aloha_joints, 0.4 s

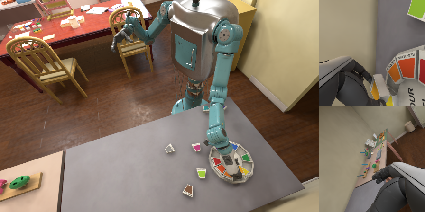R joints 21 37 4 139 55 -65 100, 465 -174 406, 32 94 -14, 92 -34 -19, 96, tips 15 -12 123, 21 106 124, 4 106 125. L joints 28 16 36 77 -42 -70 -1, 384 665 73, -49 41 -77, -65 -76 0, 26, tips 16 -18 124, 15 -73 126, 7 -45 63. Torso joints 333. Base. Camera 733 652 867, -29 -54 -79, -80 59 -11
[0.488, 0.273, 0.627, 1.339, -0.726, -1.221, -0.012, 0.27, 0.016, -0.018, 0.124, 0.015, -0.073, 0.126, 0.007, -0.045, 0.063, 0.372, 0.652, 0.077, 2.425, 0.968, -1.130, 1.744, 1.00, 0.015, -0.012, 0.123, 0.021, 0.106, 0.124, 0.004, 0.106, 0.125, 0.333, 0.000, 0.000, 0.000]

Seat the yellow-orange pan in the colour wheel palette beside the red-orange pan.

[0.620, 0.321, 0.608, 1.076, -0.864, -1.222, 0.196, 0.11, 0.016, -0.029, 0.122, 0.017, -0.063, 0.124, 0.007, -0.045, 0.063, 0.371, 0.652, 0.078, 2.425, 0.970, -1.129, 1.743, 1.00, 0.015, -0.012, 0.123, 0.021, 0.106, 0.124, 0.004, 0.106, 0.125, 0.333, 0.000, 0.000, 0.000]
